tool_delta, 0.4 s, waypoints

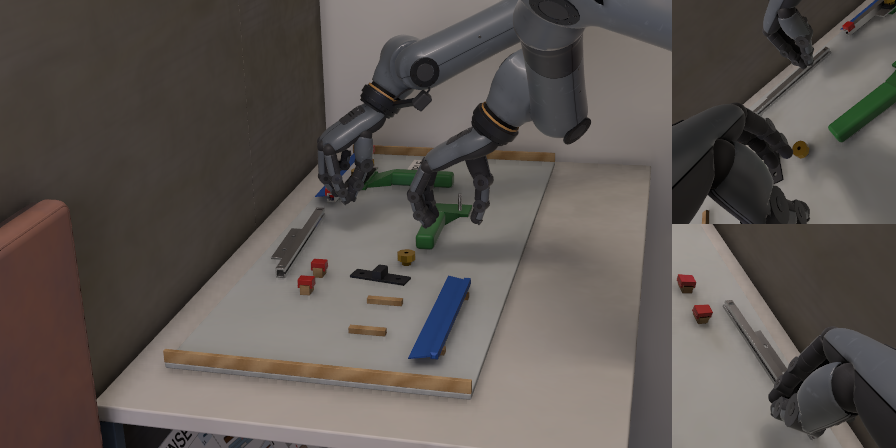R -9 575 1624, 0 100 -2, -97 -1 -23, 0, tips 16 42 123, 24 52 125, 6 49 124, -13 41 64. L 139 554 1465, 1 100 0, 95 -1 -30, 46, tips 17 -16 124, 26 -78 125, 6 -78 124, -15 -79 121. Camera 650, -2 36 93, 100 5 0

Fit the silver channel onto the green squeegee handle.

R507557512500499553532t500480501i502520500m500522501r500500502 L362527500500500499501t500500500i500500500m500500500
